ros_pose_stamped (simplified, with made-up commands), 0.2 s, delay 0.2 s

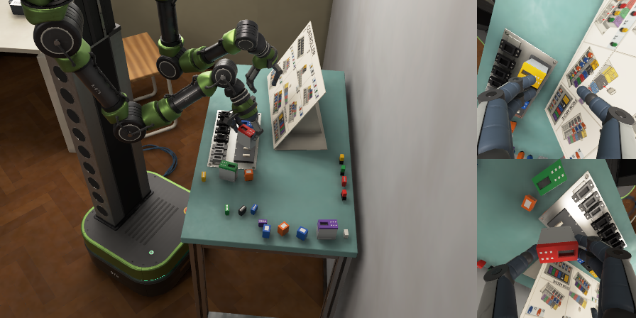R 479 90 146, 1 14 -99, -99 16 1, 49, tips 0 -32 145, 12 35 146, -12 34 146. L 402 324 153, 0 0 -100, 59 81 0, 63, tips 0 41 145, 12 -40 146, -12 -40 146. Base. Camera 1104 -943 1303, -37 58 -73, 84 54 1
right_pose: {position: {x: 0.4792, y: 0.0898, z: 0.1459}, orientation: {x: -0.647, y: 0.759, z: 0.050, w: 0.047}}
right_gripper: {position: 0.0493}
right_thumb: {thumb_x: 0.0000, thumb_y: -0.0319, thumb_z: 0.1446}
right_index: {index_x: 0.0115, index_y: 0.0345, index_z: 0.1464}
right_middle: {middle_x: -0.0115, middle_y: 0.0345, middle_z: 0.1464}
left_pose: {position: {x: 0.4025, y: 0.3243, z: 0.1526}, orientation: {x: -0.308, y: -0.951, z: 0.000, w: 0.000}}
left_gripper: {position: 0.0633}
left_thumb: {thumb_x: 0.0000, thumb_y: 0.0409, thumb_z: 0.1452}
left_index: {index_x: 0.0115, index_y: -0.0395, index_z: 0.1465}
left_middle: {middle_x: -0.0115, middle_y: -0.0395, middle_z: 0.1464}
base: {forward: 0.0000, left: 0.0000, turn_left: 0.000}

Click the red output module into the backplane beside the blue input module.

right_pose: {position: {x: 0.4375, y: 0.1541, z: 0.1417}, orientation: {x: -0.840, y: 0.538, z: 0.070, w: 0.030}}
right_gripper: {position: 0.0347}
right_thumb: {thumb_x: 0.0000, thumb_y: 0.0014, thumb_z: 0.1319}
right_index: {index_x: 0.0115, index_y: 0.0055, index_z: 0.1385}
right_middle: {middle_x: -0.0115, middle_y: 0.0055, middle_z: 0.1385}
left_pose: {position: {x: 0.4024, y: 0.3243, z: 0.1526}, orientation: {x: -0.308, y: -0.951, z: 0.000, w: 0.000}}
left_gripper: {position: 0.0634}
left_thumb: {thumb_x: 0.0000, thumb_y: 0.0408, thumb_z: 0.1452}
left_index: {index_x: 0.0115, index_y: -0.0403, index_z: 0.1465}
left_middle: {middle_x: -0.0115, middle_y: -0.0403, middle_z: 0.1464}
base: {forward: 0.0001, left: 0.0001, turn_left: 0.000}
